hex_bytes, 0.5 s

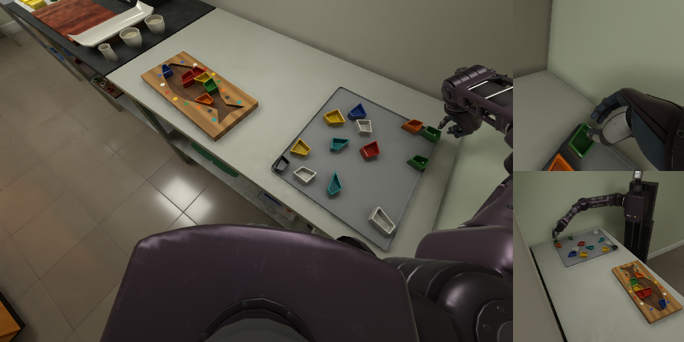R 611 446 352, 17 96 21, 87 -5 -49, 15, tips 12 25 105, 20 53 106, 5 53 105, -8 34 56, -17 33 50. Base. Camera 505, 0 91 41, 100 0 0

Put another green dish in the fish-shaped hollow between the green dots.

7E783A8657F27FD858D1E800800800800800800800800800800800800800800800800800800
